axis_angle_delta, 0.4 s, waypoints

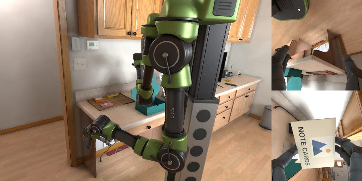R 63 -747 1122, -39 -90 -20, -18 -14 97, 82, tips 0 -52 145, 12 48 147, -12 47 147. L 380 -59 820, -10 -57 -82, 98 -18 0, 126, tips 0 75 145, 12 -74 147, -12 -74 147. Base. Camera 223 775 1413, -6 -95 -32, -100 4 5

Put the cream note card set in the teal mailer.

right position: -6.6 2.3 2.0; rotation: 0.29 0.79 0.54 45.2; gripper: 6.8; thumb: 0.0 1.9 -0.1; index: 0.0 -1.6 -0.1; middle: 0.0 -1.6 -0.1
left position: 0.0 0.0 0.0; rotation: 0.67 -0.74 0.08 0.2; middle: 0.0 0.0 0.0
base: 0.0 0.0 0.0
